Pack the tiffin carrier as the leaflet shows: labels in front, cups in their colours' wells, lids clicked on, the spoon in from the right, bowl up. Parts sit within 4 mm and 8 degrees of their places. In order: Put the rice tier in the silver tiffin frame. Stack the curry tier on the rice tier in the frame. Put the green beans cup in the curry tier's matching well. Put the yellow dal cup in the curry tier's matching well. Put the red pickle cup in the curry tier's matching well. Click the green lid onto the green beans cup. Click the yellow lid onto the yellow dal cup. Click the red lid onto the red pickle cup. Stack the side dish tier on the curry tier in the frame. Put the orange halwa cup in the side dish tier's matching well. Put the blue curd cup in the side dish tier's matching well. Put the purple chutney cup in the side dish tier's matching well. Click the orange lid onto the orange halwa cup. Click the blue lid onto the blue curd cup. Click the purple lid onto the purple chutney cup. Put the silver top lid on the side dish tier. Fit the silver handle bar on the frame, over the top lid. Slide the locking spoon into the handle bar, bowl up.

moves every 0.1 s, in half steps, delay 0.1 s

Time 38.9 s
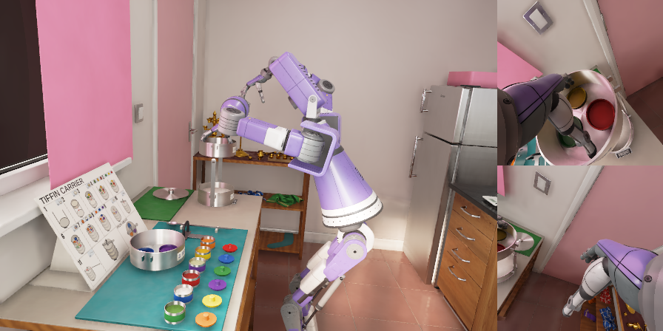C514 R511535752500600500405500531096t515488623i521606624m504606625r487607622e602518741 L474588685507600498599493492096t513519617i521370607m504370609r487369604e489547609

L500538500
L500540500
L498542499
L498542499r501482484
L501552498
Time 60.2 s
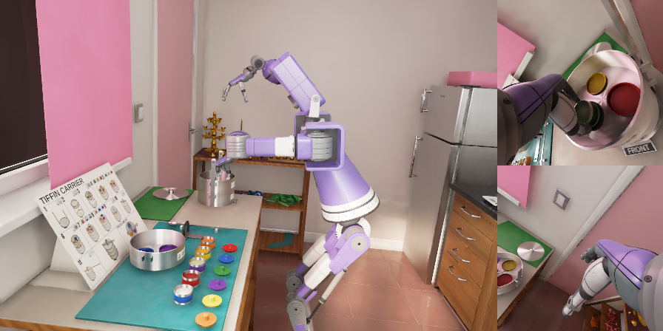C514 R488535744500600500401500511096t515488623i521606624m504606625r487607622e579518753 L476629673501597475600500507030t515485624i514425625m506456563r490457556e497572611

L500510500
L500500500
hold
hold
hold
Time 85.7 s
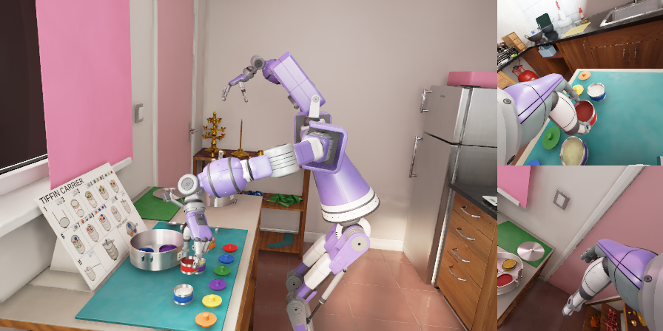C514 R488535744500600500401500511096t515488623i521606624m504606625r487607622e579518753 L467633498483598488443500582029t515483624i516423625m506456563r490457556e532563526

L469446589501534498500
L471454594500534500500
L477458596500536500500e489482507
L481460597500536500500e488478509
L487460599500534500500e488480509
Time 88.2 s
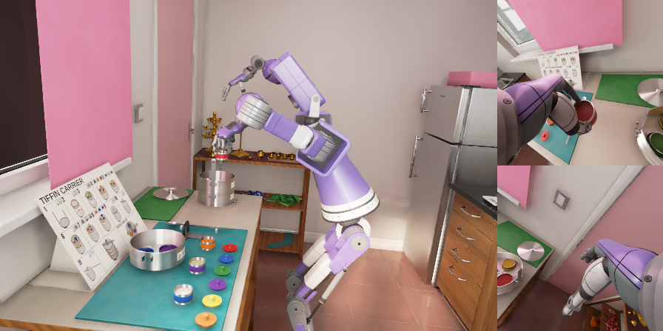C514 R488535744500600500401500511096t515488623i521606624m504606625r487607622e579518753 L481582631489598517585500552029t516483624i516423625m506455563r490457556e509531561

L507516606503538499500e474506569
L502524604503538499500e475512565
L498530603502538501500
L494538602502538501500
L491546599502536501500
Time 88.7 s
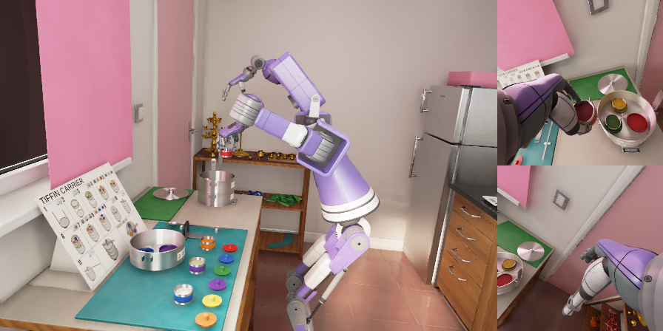C514 R488535744500600500401500511096t515488623i521606624m504606625r487607622e579518753 L483586660497598520598500519029t516483624i516423625m506455563r490457556e502533581

L489552593502534501500e483534560
L485562590502536501500e485542556
Re500500500 L484572581502536501500e485552548
L483580566502530501500e488556540
L487590544502522501500t500478495e490558528
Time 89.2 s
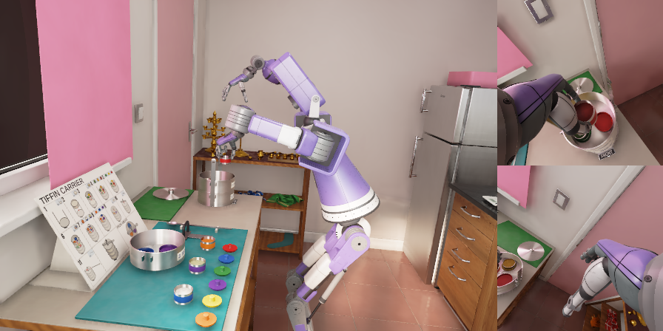C514 R488535744500600500401500511096t515488623i521606624m504606625r487607622e579518753 L481602686504598520599499485029t516483624i516423625m506455563r490457556e497544597

L493596521502516501500e491560514
L495582507e494550506
L498562499e496540505
L499532497e498520499
hold
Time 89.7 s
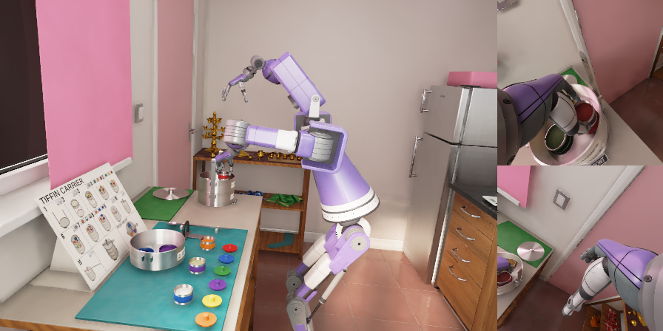C514 R488535744500600500401500511096t515488623i521606624m504606625r487607622e579518753 L479624692506598520596499473029t515483624i516423625m506455563r490457556e495557602

L498500499
hold
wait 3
L498502499
L498506499
L496508499501500503500
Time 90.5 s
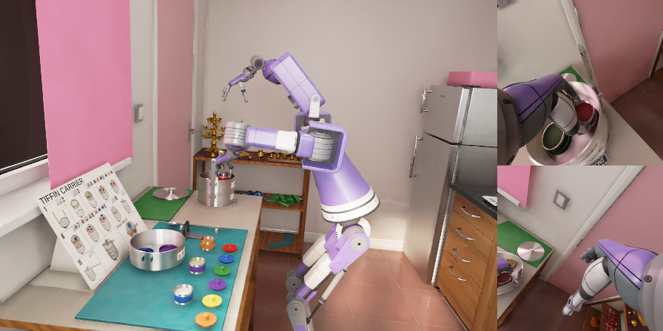C514 R488535744500600500401500511096t515488623i521606624m504606625r487607622e579518753 L479625692506598520596499473029t515483624i516423625m506455563r490457556e495558602

L496508499
L498510499
L498510499t503478496
L500510500
L500508500
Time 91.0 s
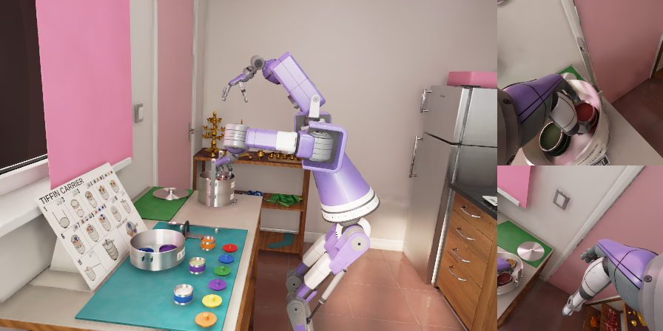C514 R488535744500600500401500511096t515488623i521606624m504606625r487607622e579518753 L478628692505598520596501473029t516483624i516423625m506455563r490457556e495560602

L500508500
L500508500
L500510500
L500510500
L500498500
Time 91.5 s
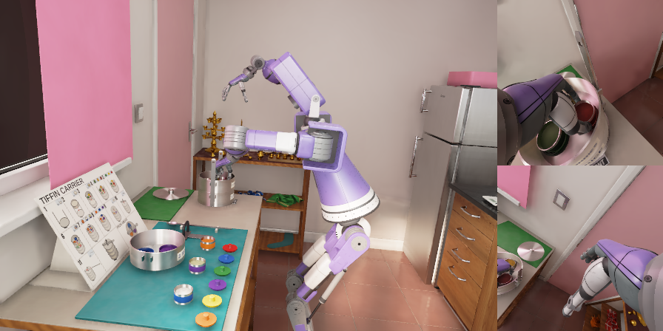C514 R488535744500600500401500511096t515488623i521606624m504606625r487607622e579518753 L478630692505598521596501473029t517483624i516424625m506455563r490457556e495562602

L500498500
hold
Lt500478495
hold
hold
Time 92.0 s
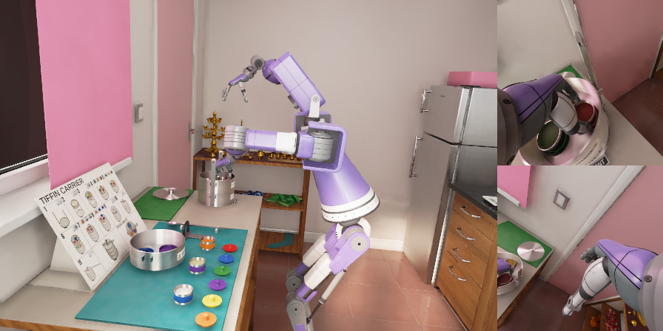C514 R488535744500600500401500511096t515488623i521606624m504606625r487607622e579518753 L478629692505598520596501473029t516483624i516423625m506455563r490457556e495562602

Lt501485498i501515498
Lt500497500i500503500
Lt500501500i500499500
Lt500501500i500499500
Lt500502500i500499500
Lt500502500i500498500
Lt500506500i500494500m500501503r500501502
Lt500505500m500501506r500501505
Lt500503500i500497500r500502506
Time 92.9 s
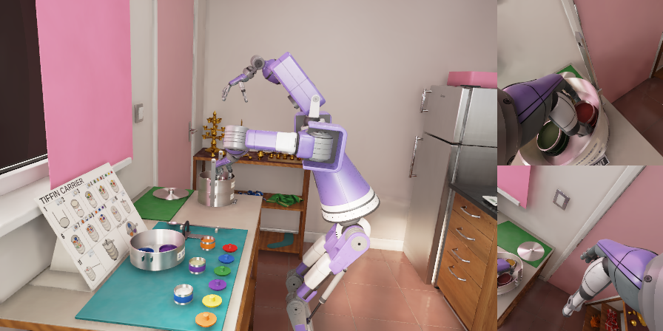C514 R488535744500600500401500511096t515488623i521606624m504606625r487607622e579518753 L478629692505598520596501473036t516487625i515419625m506455563r490458556e495562602

Lm500500506r500502506
Lm500500505r500501505
Lm500501505
L500494500
L500472500r500500501
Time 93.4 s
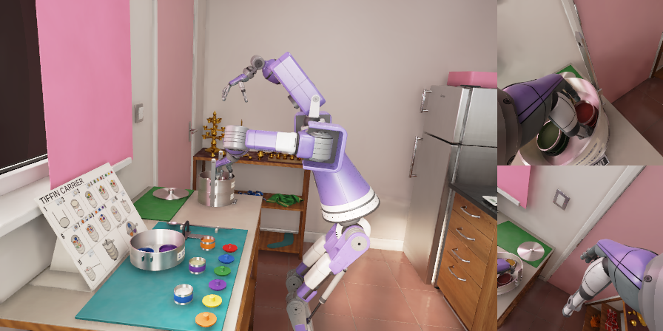C514 R488535744500600500401500511096t515488623i521606624m504606625r487607622e579518753 L478629692505598520596501473040t516491625i515416625m506456573r490460565e495562602

L504450495498498499500
L517434483496490501500e503454492
L529430466495482502500e505446491
L543446439493474502500e507448481
L548466417489470500500
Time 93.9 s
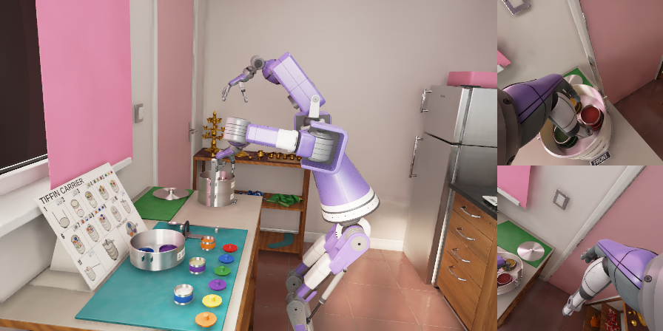C514 R488535744500600500401500511096t515488623i521606624m504606625r487607622e579518753 L481616688503598519598501480039t516491625i515416625m506457574r490460566e495553600

L542482404490468499500
L530492396490466499500e503482455
L514500395490468499500e505484449
L502506391490470499500e508490441
L488512394490472499500e507498431
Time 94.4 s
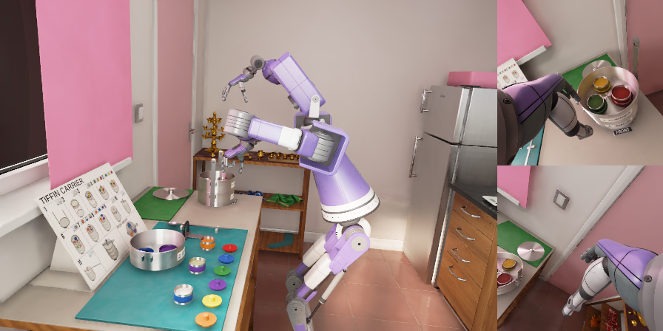C514 R488536744500600500401500511096t515488623i521606624m504606625r487607622e579518753 L490611662498599511600501509039t516491625i515416625m506457574r490460566e496546588

L479518395491472497500e511506432
L471522395491472497500e514512424
L466522397492474497500e519512426
L465524401494476498500e523514428
L462524402494476498500e526514431
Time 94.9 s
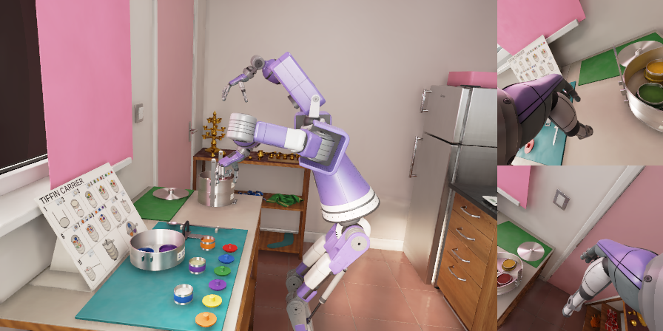C514 R488535744500600500401500511096t515488623i521606624m504606625r487607622e579518753 L484616633499600504594500534039t516491625i515416625m506457574r490460566e500547568

L462526402494476498500e529514436
L460526401494476498500e531516435
L462524402494476498500e532514444
L465524401494476498500
L467524401494476498500
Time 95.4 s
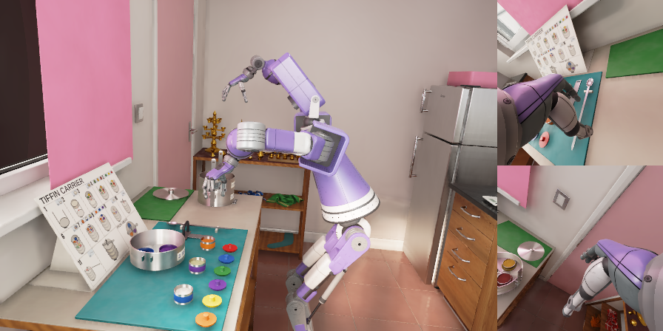C514 R488536744500600500401500511096t515488623i521606624m504606625r487607622e579518753 L474623606501600499584500554039t516491625i515416625m506457574r490460566e509551550

L472528399495476496500
L476522400497476497500e536508458
L479522395495474496500
L488518396495474496500
L496518395495474496500
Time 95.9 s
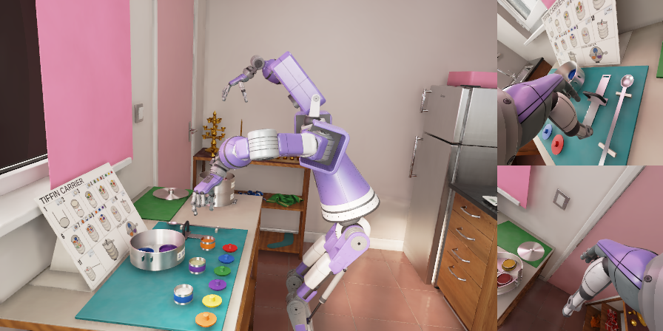C514 R488535744500600500401500511096t515488623i521606624m504606625r487607622e579518753 L467629578505600496569500572039t516491625i515416625m506457574r490460566e518555538

L505516394495472496500
L514512395495472496500e544508465
L522510393497472497500e548506466
L531506401497474497500
L538506399496474494500
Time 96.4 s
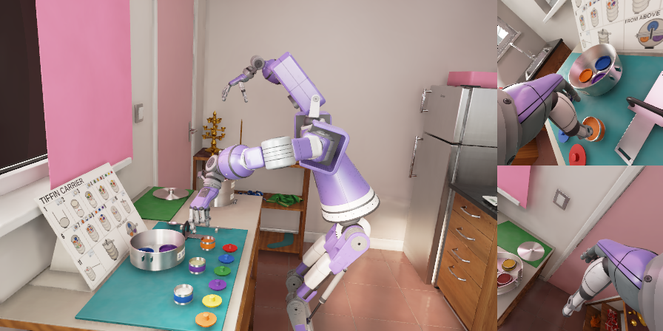C514 R488535744500600500401500511096t515488623i521606624m504606625r487607622e579518753 L469633549510599494548500588039t516491625i515416625m506457574r490460566e530559528

L545506401496472492500
L550504405498472495500
L553504408498474495500
L558508412498472493500
L554514426498474493500
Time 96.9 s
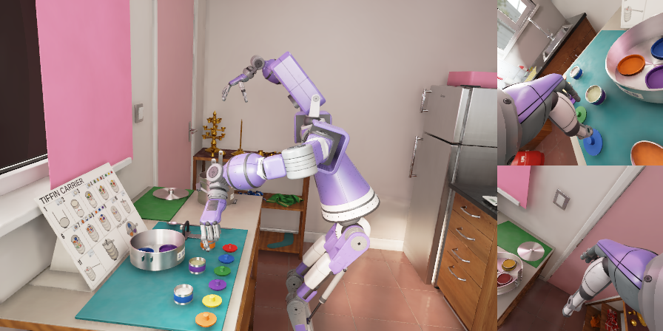C514 R488535744500600500401500511096t515488623i521606624m504606625r487607622e579518753 L482634523517598496524500597039t516491625i515416625m506457574r490460566e546563520

L532528456497482497500
L512532483498492499500
L503520499
hold
L500500500500500500500
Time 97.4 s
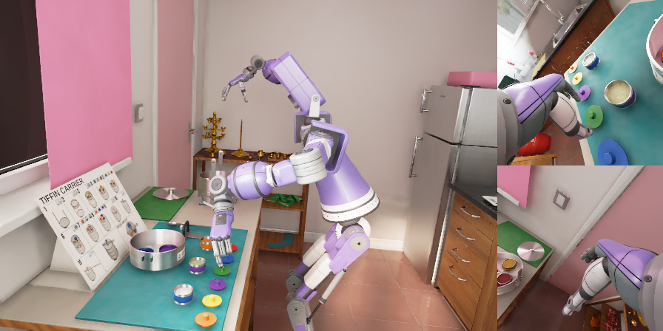C514 R488535744500600500401500511096t515488623i521606624m504606625r487607622e579518753 L490640512520598498511500599039t516491625i515416625m506457574r490460566e551565518

hold
hold
hold
hold
L499516502t500497500i500504500
L499530502501498498500t500491500i500509500
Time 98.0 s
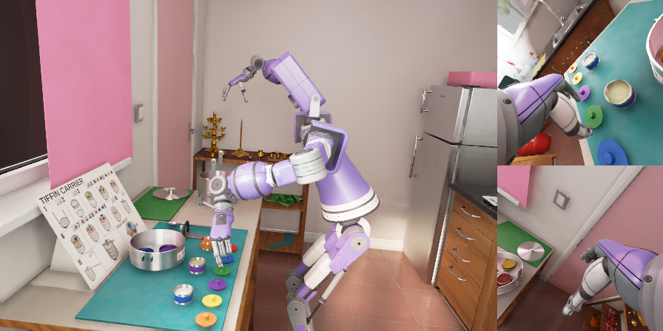C514 R488535744500600500401500511096t515488623i521606624m504606625r487607622e579518753 L490640512520598498511500599039t516491625i515416625m506457574r490460566e551565518

L500534500t500489500i500512500
L498528499t500490500i500512500
L500516500t500492500i500505500
Lt500498500i500504500
Lt500497500
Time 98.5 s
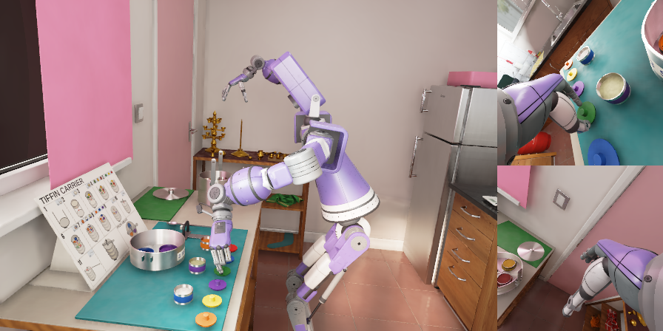C514 R488535744500600500401500511096t515488623i521606624m504606625r487607622e579518753 L490647512521598498510500600020t516478625i515430626m506457574r490460566e547565519

Lt500496499i501507499
Lt500492498i501510498m500500497r500500497
Lt500490497i501512497
Lt500491498i500509498m500500497r500500497
Lt500504502i499496502m500500503r500500502
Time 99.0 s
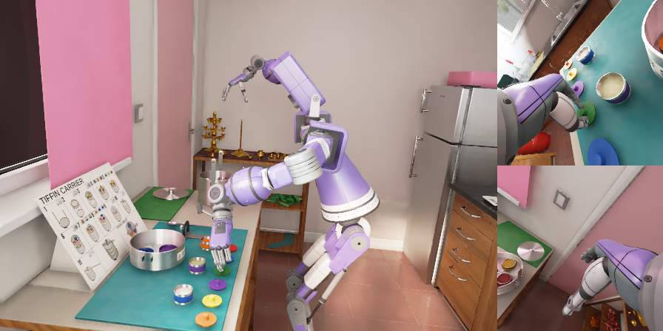C514 R488535744500600500401500511096t515488623i521606624m504606625r487607622e579518753 L490647512521598498510500600006t516470623i516440624m506457572r490460564e547565519

Lt500505502i499495502m500500503
Lt500498500i500502500m500500501r500500501
Lt500489497i501511497m500500497r500500497
Lt500498500i500501500m500500501r500500501
hold
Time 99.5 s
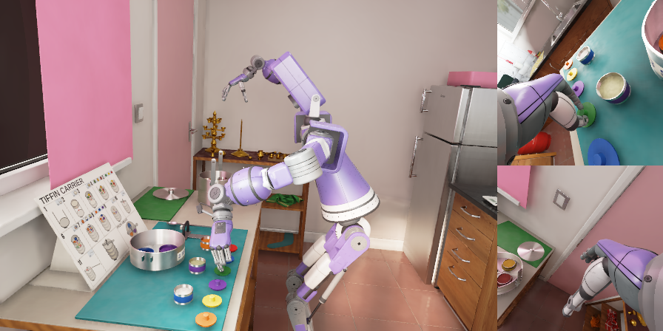C514 R488535744500600500401500511096t515488623i521606624m504606625r487607622e579518753 L490647512521598498510500600004t515468623i516442624m506457572r490460564e547565519

Lt500498500i500502500m500499501r500500502
Lt500492498i501508498m500500497r500500497
Lt501489497i502510497r500500497
Lm500500497r500500497
Li501509497m500500497r500500497
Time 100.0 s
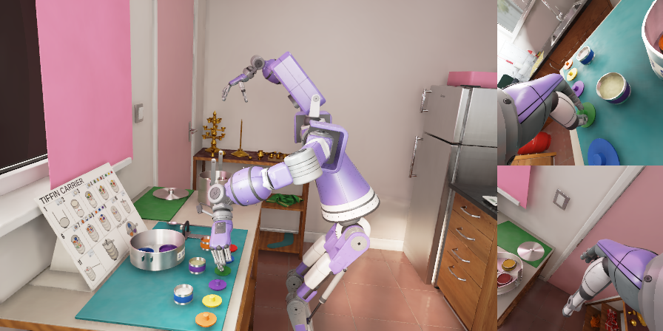C514 R488535744500600500401500511096t515488623i521606624m504606625r487607622e579518753 L490647512521598498510500600002t515467623i516442625m507457571r490460563e547565519

Lm500500497
Lm500500497r500500497
Lt501494499i501505499m500500497r500499497
Lt500497499i500502499m500500497
Lm500499498r500498499
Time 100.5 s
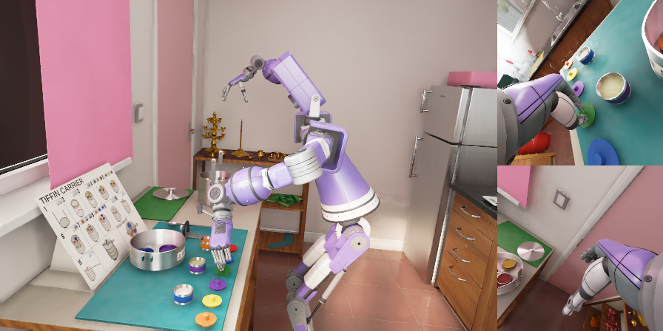C514 R488535744500600500401500511096t515488623i521606624m504606625r487607622e579518753 L490647512521598498510500600002t515467624i516442625m507456567r490460559e547565519

Lm500499500
L500498500r500499501
L500480500
L499462502500502500500
L490450516500512500500
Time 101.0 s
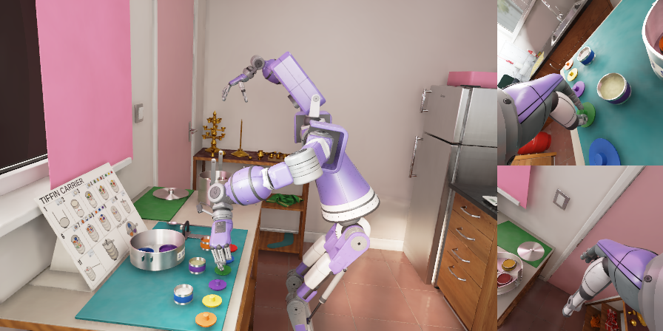C514 R488535744500600500401500511096t515488623i521606624m504606625r487607622e579518753 L490646512521598498510500600003t515467623i516441625m507455566r490458559e548565519

L479446535500524500500
L470454555500532500500
L463464570500536500500t501496500i501505499r500501500
L463472580500536500500
L467478588500536500500t501495499
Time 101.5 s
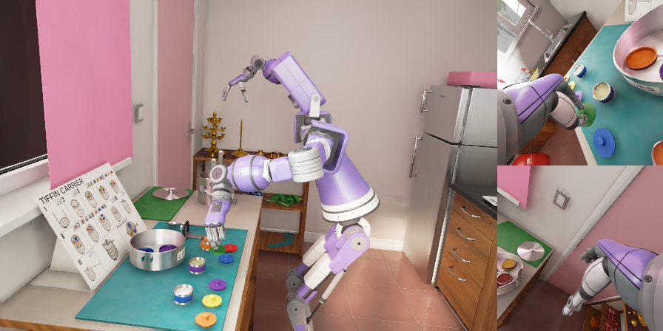C514 R488535744500600500401500511096t515488623i521606624m504606625r487607622e579518753 L484633523520598493532500595003t515467624i516441625m507455566r490458559e548564519

L471482594500536500500r500500499
L475480601500538500500t501496499i500504499
L483480602500534500500
L491480605500532500500r500500501e451482525
L500480608503530499500t500496499
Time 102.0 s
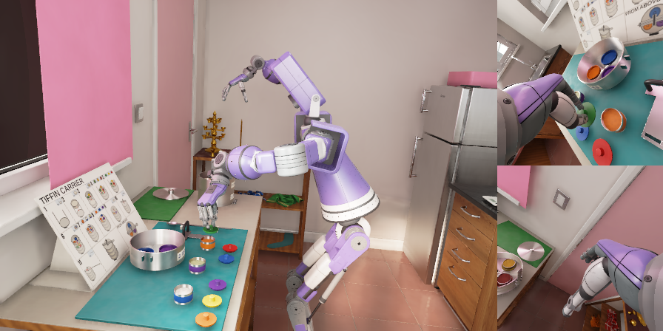C514 R488535744500600500401500511096t515488623i521606624m504606625r487607622e579518753 L477627549516598486562501578003t516467624i516441625m507455566r490458558e537562524

L508478604503524499500t500495499i501505499
L516478607500522500500i501506498
L521480603500520500500t500494498i501507498m500500499r500499499
L524478602501520498500t501493498r500499498e444480550
L526476600501518498500t501491497i501508497m500500498e443476561
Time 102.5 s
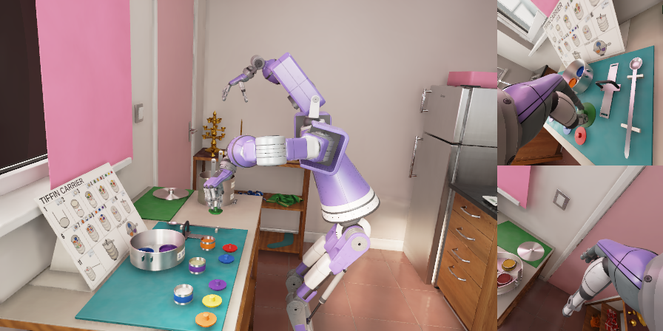C514 R488535744500600500401500511096t515488623i521606624m504606625r487607622e579518753 L479621578512598483579501561003t515467624i516442625m507455566r490458559e522558534

L528474601500516500500t501493498i501507498r500499498e441466571
L530476602503516499500t501496499i501504499r500500499e446446583
Re500502500 L530474602501516498500t501495499i501505499m500500501r500500501e454428596
L530472602500516500500t501494499i501507498e462428603
L531474600500516500500t500493498i501508497m499500500r500500501e471440600
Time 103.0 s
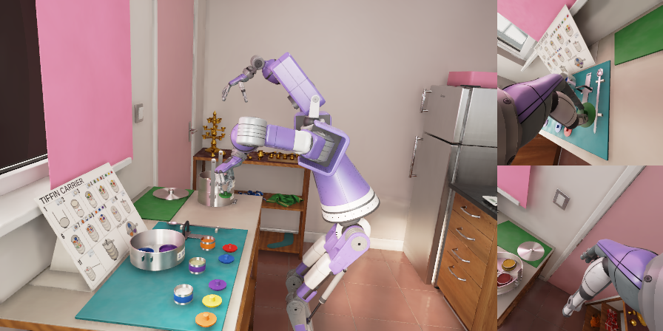C514 R488535744500600500401500511096t515488623i521606624m504606625r487607622e579518753 L487615606510598481588501548003t516466624i516442625m507455564r490457557e507545555

L528472601501518498500t500491498i501509497m500500499r500500499e482446600
L522470601501518498500t501490497m500500498e488462595
L517468601502520501500t501489497i501510497e492478590
L511470601502522501500t501488496i502511496r500500499e497480582
L502470603501526498500
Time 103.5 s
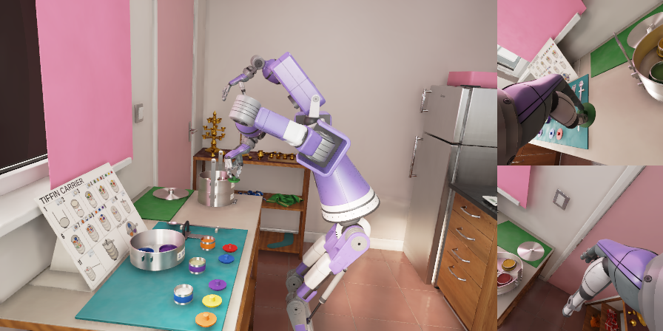C514 R488535744500600500401500511096t515488623i521606624m504606625r487607622e579518753 L494607634506598479595501532002t515466624i516442625m507455563r490457557e501533583

L488470600501532498500t501490497
L475472595500534500500t501491498i501509497
L461480586502536501500t501490497i501510497
L454494577502538501500t502488496i502511496
L448518564502538501500t501488496
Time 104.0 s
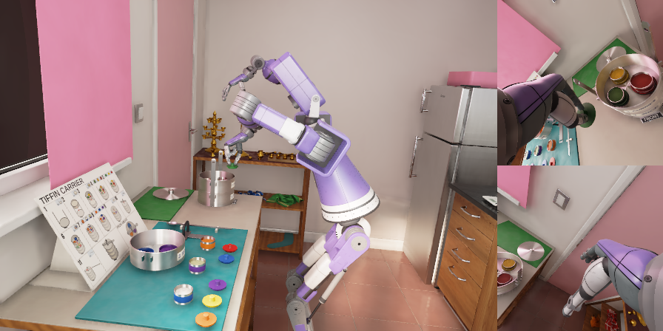C514 R488535744500600500401500511096t515488623i521606624m504606625r487607622e579518753 L489599660501598478600500503002t515466624i516442625m507455563r490457556e502531600

L448542552502536501500
L456570534502530501500
L471588517502522501500
L485580505
L496560499
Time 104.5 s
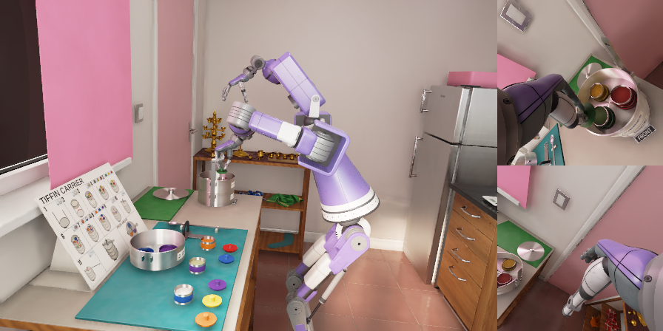C514 R488535744500600500401500511096t515488623i521606624m504606625r487607622e579518753 L478613673495598479597500474002t515466624i516442625m507455563r490457556e498542604

L499534497t501491498i501510497
Lt501494498i500506498
Lt501495499i500505499m500500502r500500501
L501500498r500501502
Lm500500503
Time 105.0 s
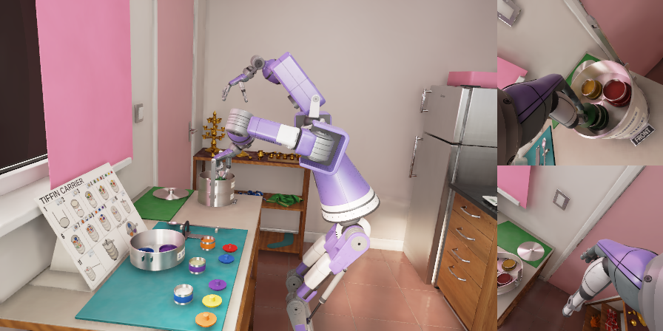C514 R488535744500600500401500511096t515488623i521606624m504606625r487607622e579518753 L477621673494598480596500473003t515466624i516442626m507456563r490457556e497547605

Li501506498r500501502
hold
hold
L500502500
L497506501502502501500
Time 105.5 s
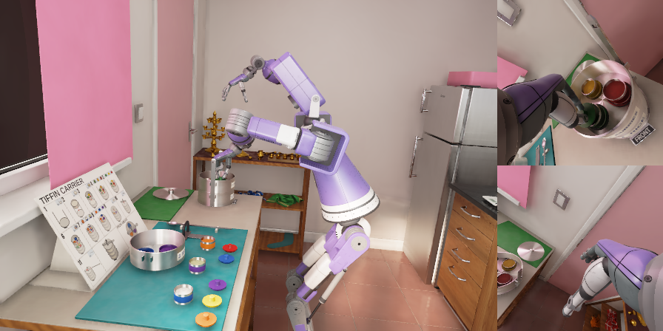C514 R488535744500600500401500511096t515488623i521606624m504606625r487607622e579518753 L477621673494598480596500473003t516466625i516442626m507456566r490458559e497547605

L497510503503502503500
L497512501
L497510501502500501500
L499510502
L500510500
